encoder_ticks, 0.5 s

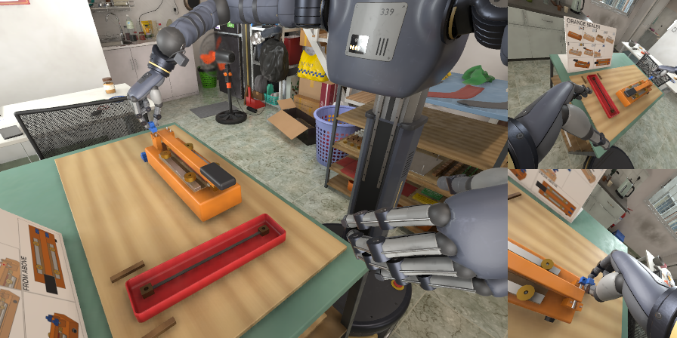R joints 90 73 -102 107 58 -52 50, 552 -368 148, 0 -1 -100, 100 -5 0, 2, tips 15 35 124, 16 59 126, 6 45 63, -10 43 56, -22 42 51. L joints 35 51 -7 87 102 -89 20, 516 297 256, -36 -74 -57, -93 31 18, 96, tips 15 12 123, 21 -106 124, 4 -106 125, -13 -107 122, -28 -104 102. Torso joints 727. Base. Camera 766 371 441, -51 -67 -54, -78 63 -3
3072,2873,893,3269,2709,1452,2619,2,15,35,124,16,59,126,6,45,63,-10,43,56,-22,42,51,2442,2623,1965,3033,3209,1037,2279,96,15,12,123,21,-106,124,4,-106,125,-13,-107,122,-28,-104,102,727,0,0,2048

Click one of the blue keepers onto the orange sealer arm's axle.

3070,2878,893,3275,2707,1456,2616,0,17,48,120,18,46,121,6,45,63,-11,43,56,-21,42,51,2441,2623,1966,3033,3209,1037,2279,96,15,12,123,21,-106,124,4,-106,125,-13,-107,122,-28,-104,102,727,0,0,2048
